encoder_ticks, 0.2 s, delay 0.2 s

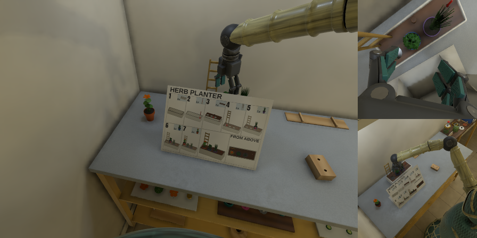R joints 124 15 46 86 -58 -66 -80, 843 -43 219, 8 -9 -99, -76 -65 -1, 84. Torso joints 673. Base. Head 13 43. Camera 130 17 666, 71 16 -69, 22 -97 0
3464,2223,2575,3021,1388,1295,1142,84,673,0,0,2048,2196,2541

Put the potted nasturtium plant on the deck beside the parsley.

3463,2141,2600,3026,1327,1314,1123,84,672,0,0,2048,2196,2541
